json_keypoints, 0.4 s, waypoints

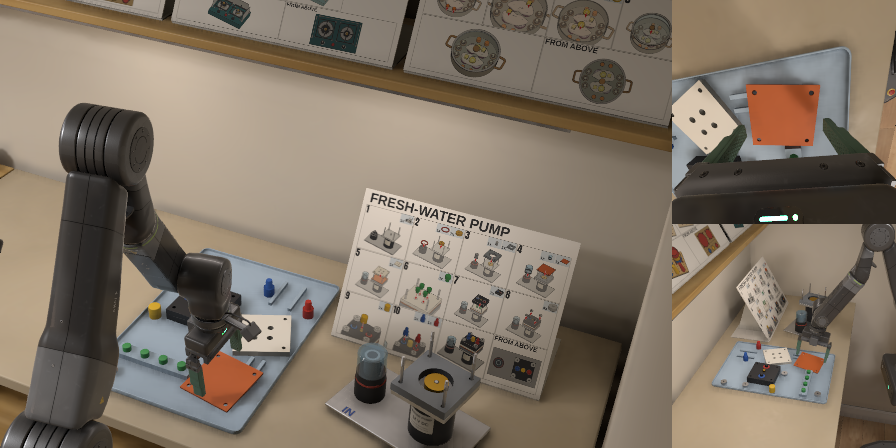R 478 -79 50, 13 -1 -99, -96 25 -13, 110. Base. Camera -711 -540 1219, 81 17 -56, 23 -97 4
{"arm": {"points": [462.4, -78.1, 169.5, 540.2, -95.1, 58.6, 415.3, -62.9, 42.3]}, "base": [0.0, 0.0, 0.000]}

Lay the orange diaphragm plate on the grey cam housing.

{"arm": {"points": [463.7, -79.2, 169.2, 540.9, -97.4, 58.2, 417.1, -61.0, 42.2]}}
